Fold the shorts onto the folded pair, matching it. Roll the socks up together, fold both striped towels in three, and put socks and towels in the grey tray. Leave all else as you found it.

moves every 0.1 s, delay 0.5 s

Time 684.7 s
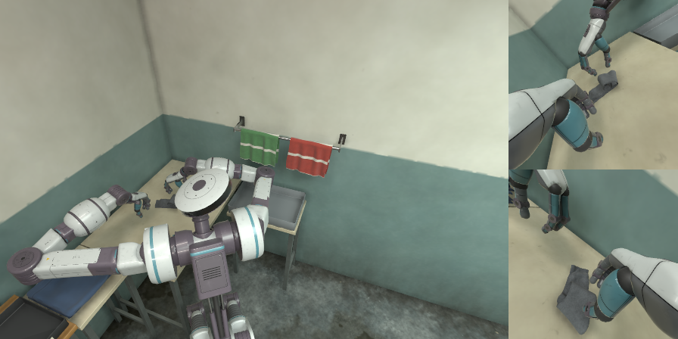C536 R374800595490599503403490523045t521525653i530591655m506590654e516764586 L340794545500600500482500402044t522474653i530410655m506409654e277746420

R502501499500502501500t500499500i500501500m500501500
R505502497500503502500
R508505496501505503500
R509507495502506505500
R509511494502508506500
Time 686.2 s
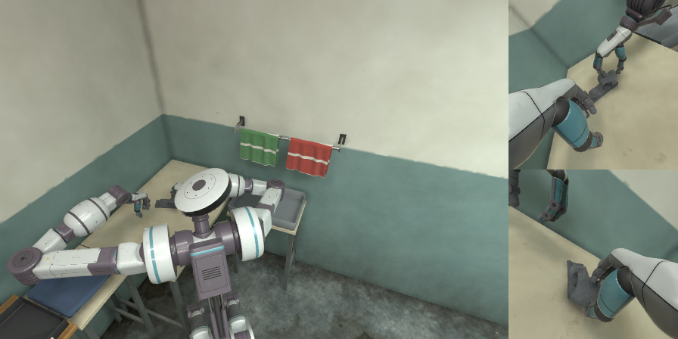C536 R380811591470594514416466542047t521524653i530591655m506591655e533784577 L340794545500600500482500402044t522474653i530410655m506409654e277746420

hold
hold
hold
R499503501
R499506501
R499506500
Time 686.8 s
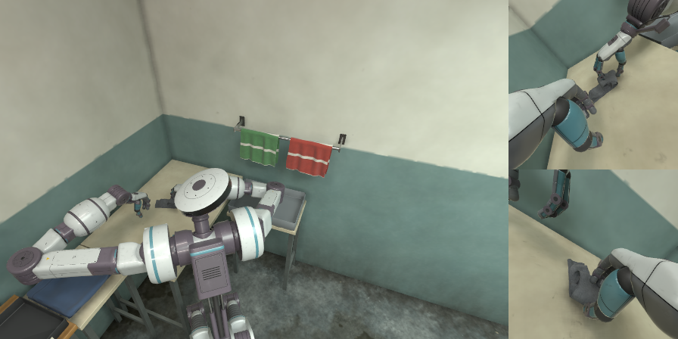C536 R379814592469594515416465542047t521524653i530591655m506591655e533786577 L340794545500600500482500402044t522474653i530410655m506409654e277746420

R500504500
hold
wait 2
Rt500503500i500496500m500496500
Rt500504500i500495500m500495500
Rt500504500i500495500m500495500
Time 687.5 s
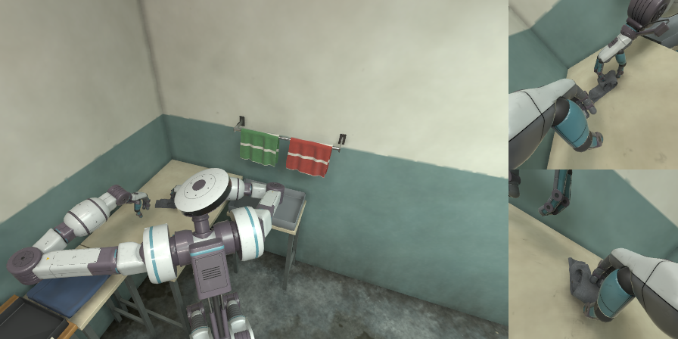C536 R379816592469594515416465542046t521525653i530591655m506591655e532787576 L340794545500600500482500402044t522474653i530410655m506409654e277746420

R499501501501500501500t500504500i500495500m500495500
R499501500t500503500i500495500m500495500
R500501500t500503500i500495500m500495500
R500501500500500501500t500503500i500495500m500495500
Rt500504500i500494500m500495500
R500501501501500501500i500494500m500495500
R500501501501500502500t500504500i500494500m500495500
